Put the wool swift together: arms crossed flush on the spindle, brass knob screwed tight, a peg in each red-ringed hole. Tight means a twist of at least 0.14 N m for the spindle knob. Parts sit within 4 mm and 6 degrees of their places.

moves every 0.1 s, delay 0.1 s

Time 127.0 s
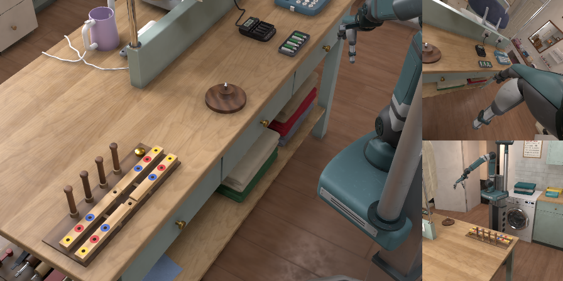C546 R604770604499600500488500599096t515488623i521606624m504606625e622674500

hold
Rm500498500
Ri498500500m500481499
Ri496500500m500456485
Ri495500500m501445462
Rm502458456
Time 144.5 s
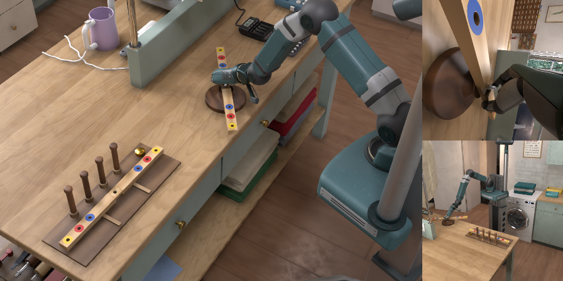C546 R515830640506567574400500508019t515523625i515570626m507544573e572717566

Ri500499500
Rt500501500i500499500
hold
Rt500496500i500504500
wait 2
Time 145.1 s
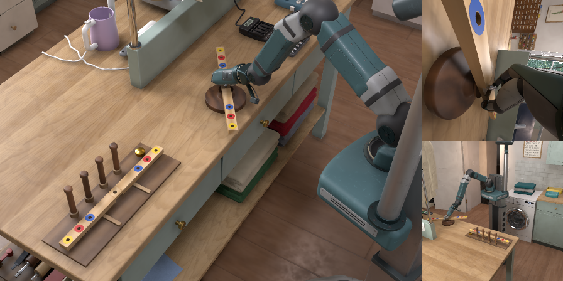C546 R515830640506567574400500508021t515522625i515572626m507544575e572717566

hold
hold
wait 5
R499492497
R498483492500499500500
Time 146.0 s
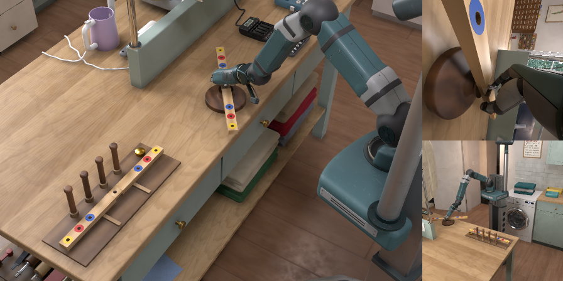C546 R515829639506567574400500508024t515520625i515574626m507544575e572717565

R495474483498499501500
R491471474496499503500
R484472466494499504500
R478474460492499506500
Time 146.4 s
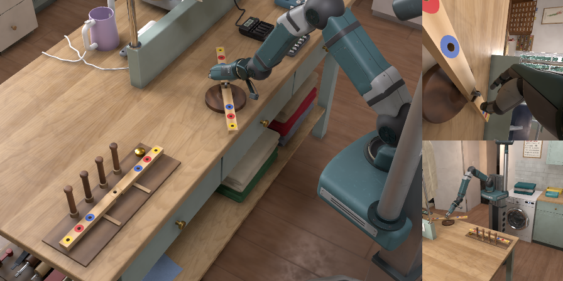C546 R511819629502571571400497506024t515520625i515574626m507544575e574707558

R475475458490500506500
R474476457489500506500
R474479456489500505500
R473483455489500506500
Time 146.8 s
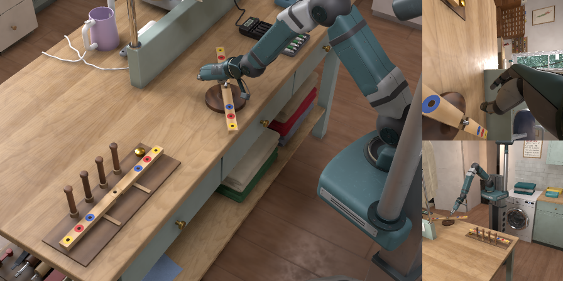C546 R501809612495580560401489507024t515520625i515574626m507544575e574698547

R472488454488500505500
R470492454488500505500i500501500
R469498455488500505500
R469503455487501505500
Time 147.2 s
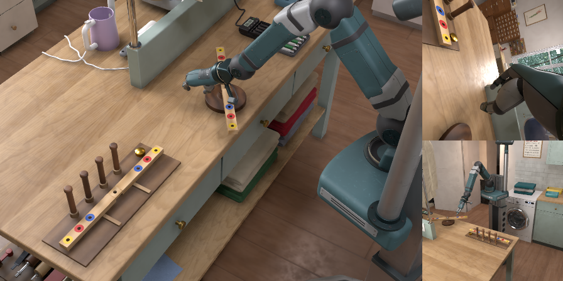C546 R489806593489588546402483509025t515519625i515575626m507544575e572696540

R469508455487501504500
R469511456487501504500
R469514456487501503500
R469515456487501503500t500499500
